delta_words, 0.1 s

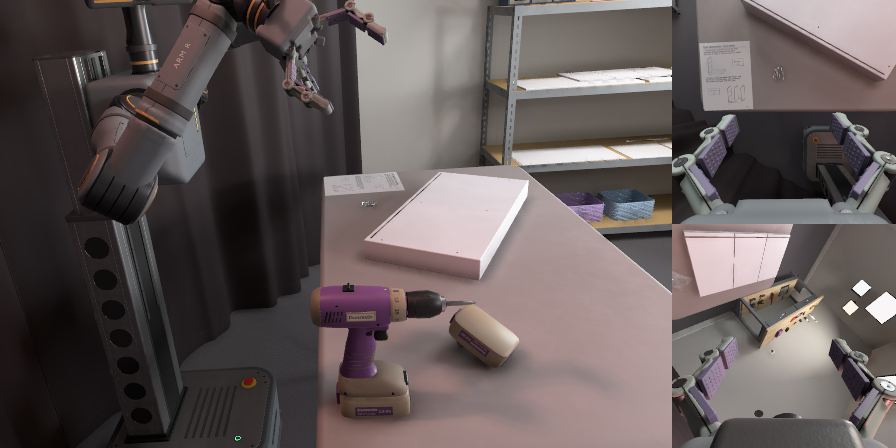R 24 84 688, 74 48 -47, 66 -67 34, 106. L -73 245 1556, 42 91 5, 3 4 -100, 106. Camera 1357, -2 39 92, 100 6 0

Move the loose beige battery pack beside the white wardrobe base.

R right 60 down 61 near 6 tipaway 24 cw 15 tipright 14 L right 0
